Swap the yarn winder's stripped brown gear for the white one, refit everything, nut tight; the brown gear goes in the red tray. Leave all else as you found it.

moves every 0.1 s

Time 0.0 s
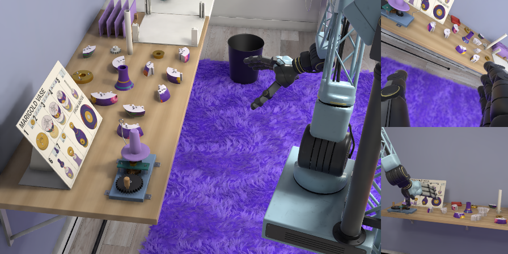C537 R558791704422557527501458591152t500408676i530590678m500590678r470590678e612655624

R500501500
Ri500503499r500503499
Ri500513494r500513494
Ri500520490r500520490
Ri500527483r500527483
Ri500521485r500521485
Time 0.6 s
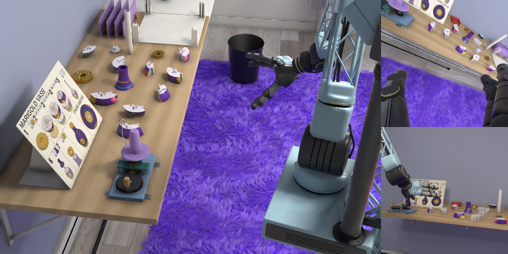C537 R558791704422557527501458591152t500407676i530611668m500590678r470611668e612655624

Ri500513490r500513490
Ri500507494r500507494
hold
hold
R499501499499500498500t500504500m500497500
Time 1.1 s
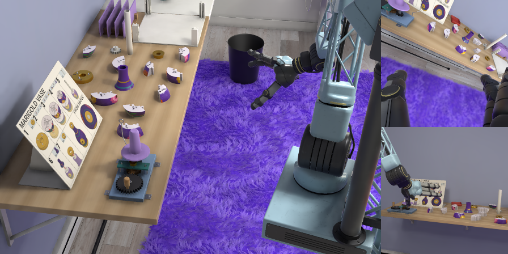C537 R558791704422557527501458591152t500408676i530622659m500590678r470622659e612655624

R499501499497501496500t500507500i500502498m500493500r500502498
R496500498494503492500t500510500m500490500
R493500497492504489500t500510499m500490499
R488499494491505487500t500509499m500490499
R484499491491505487500t500508500m500490500
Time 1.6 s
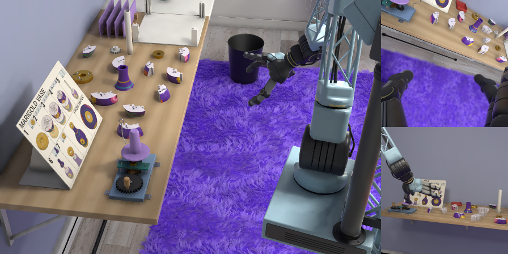C537 R554791703434571524501469595129t500422676i530622660m500574678r470622660e605652617

R478499487492505487500t500507500m500490500
R472499483492506487500t500506500m500490500
R466499479493506488500t500507500m500489500
R462499476494505489500t500507500m500489500
R460499475494505491500t500508499m500489500
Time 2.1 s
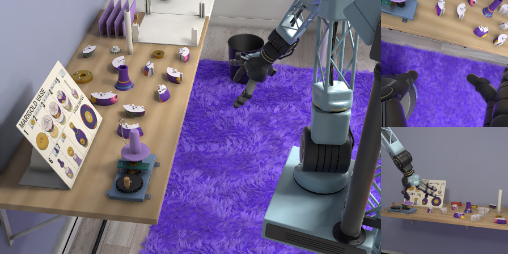C537 R539791693451585519506481598103t500432676i530622660m500557678r470622660e595648605

R459499475495505492500t500509499m500489500
R459499475496505494500t500509500m500489500
R459500475497504496500t500509500m500489500
R459500475498504497500t500509500m500489500
R460499475498503498500t500509500m500495500
